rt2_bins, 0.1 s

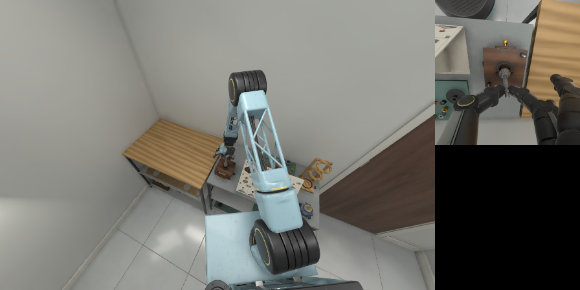R 692 71 209, 9 3 -100, 47 88 7, 3, tips 0 -16 175, 30 95 176, 0 10 177, -30 97 176. Base. Camera 17 198 1187, 64 -5 -77, -8 -100 0

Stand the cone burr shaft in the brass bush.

0 128 128 128 128 128 128 255 128 128 128 128 128 128 128 128 128 128 128 128 128 128 128
